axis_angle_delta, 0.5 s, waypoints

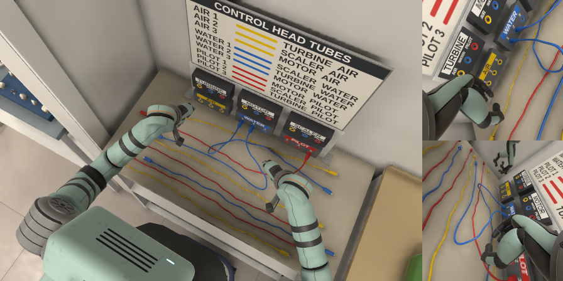R 463 -134 90, 16 -11 -98, 57 82 0, 8, tips 15 25 90, 15 54 91, 6 37 62. L 501 207 98, 4 17 -98, -98 21 0, 8, tips 15 -25 90, 15 -54 92, 5 -37 62. Base. Camera 99 -122 1130, 34 19 -92, 47 -88 -1

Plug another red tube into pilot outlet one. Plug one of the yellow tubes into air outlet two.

right position: -6.2 -11.6 -1.3; rotation: -0.04 -0.02 -1.00 34.5; gripper: 0.9; thumb: 0.0 -0.1 0.0; index: 0.0 0.1 0.1; middle: 0.0 0.0 0.0
left position: 2.8 11.0 -1.9; rotation: 0.21 -0.01 0.98 14.5; gripper: 0.8; thumb: 0.0 0.0 0.0; index: 0.0 -0.1 0.0; middle: 0.0 0.0 0.0
base: 0.0 0.0 0.0
